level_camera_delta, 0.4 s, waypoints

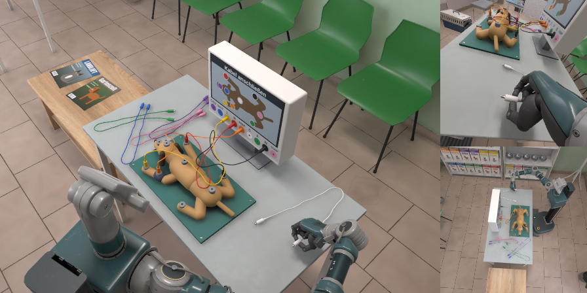R 263 1154 619, -32 94 -10, -43 -5 90, 2, tips 18 34 106, 19 58 108, 6 45 63, -10 43 56, -22 42 51. Base. Camera 1209, 0 74 67, 100 0 0

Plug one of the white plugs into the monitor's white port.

R491450529520479479498t501507497i501493496m500500500r500501500l501499501 B500500500
